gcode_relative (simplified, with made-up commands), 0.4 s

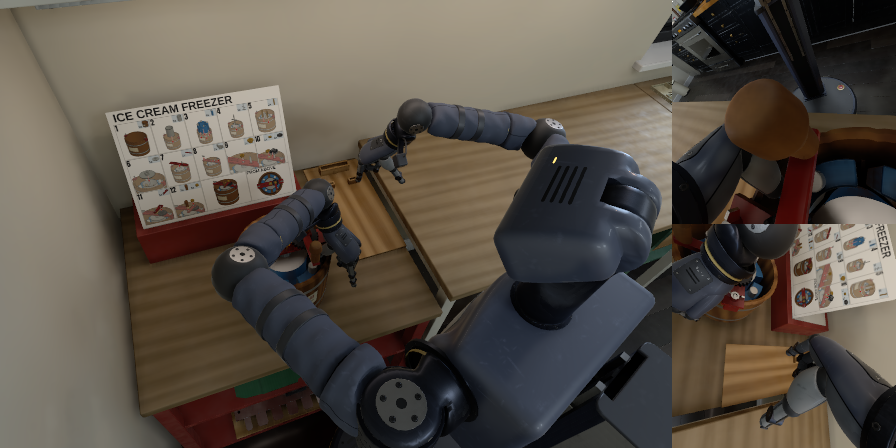R 525 -198 283, -13 -27 -95, 78 57 -27, 68, tips 15 -10 124, 15 102 125, 6 44 74, -10 40 66, -21 39 60. L 443 0 143, 9 13 -99, 93 34 13, 68, tips 15 9 123, 15 -104 124, 6 -44 74, -9 -40 66, -21 -39 60. Base. Camera 24 408 1063, 45 -43 -78, -63 -78 6

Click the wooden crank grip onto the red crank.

T2 G91 G1 X0.4 Y1.1 Z0.1 A0.0 B0.0 C0.0 S65.0
